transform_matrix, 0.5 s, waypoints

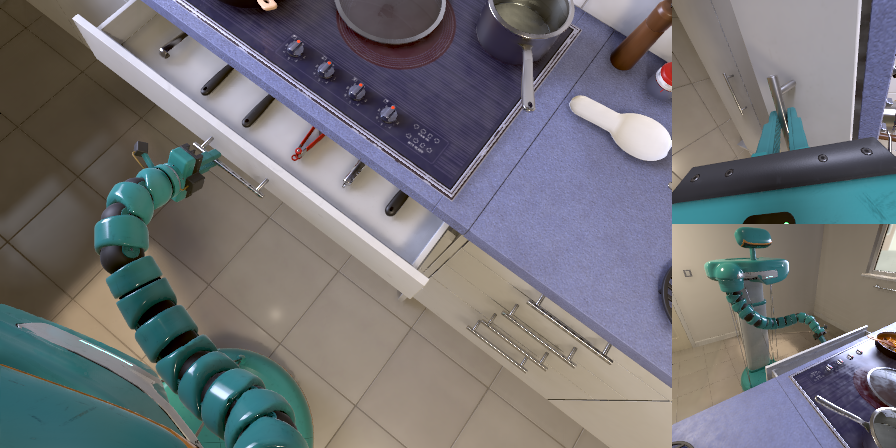R 509 359 36, 83 -1 -56, 56 0 83, 12. Camera 248 -109 1054, 29 15 -94, 61 -79 6
matrix: 0.005 0.558 0.830 0.509 1.000 0.004 -0.008 0.359 -0.008 0.830 -0.558 0.036; gripper: 0.012

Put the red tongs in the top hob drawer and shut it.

matrix: -0.002 0.556 0.831 0.619 1.000 0.003 0.001 0.360 -0.002 0.831 -0.556 0.037; gripper: 0.000
